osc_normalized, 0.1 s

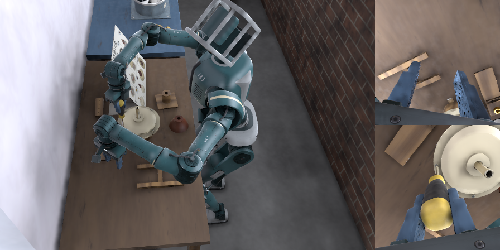R 463 99 267, 0 1 -100, -53 -85 -1, 29. L 455 391 281, 0 -1 -100, 81 -58 1, 46. Base. Camera 221 1126 1371, -3 -64 -76, -100 1 3

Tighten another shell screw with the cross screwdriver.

[0.000, -0.005, -0.001, 0.006, -0.004, 0.341, 1.00, 0.000, 0.000, 0.000, 0.000, 0.000, 0.000, 0.17, 0.000, 0.000, 0.000]
